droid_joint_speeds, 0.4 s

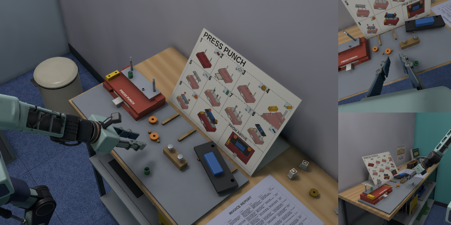R joints 80 37 59 143 9 -22 130, 482 -121 100, 70 4 -72, 5 -100 -1, 34. Torso joints 369. Base. Camera 210 -821 1117, 31 56 -76, 87 -49 0

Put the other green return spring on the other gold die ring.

[0.36, 0.16, -0.07, -0.03, -0.18, -0.03, -0.06, 0.76, 0.000, 0.000, 0.000, 0.000]
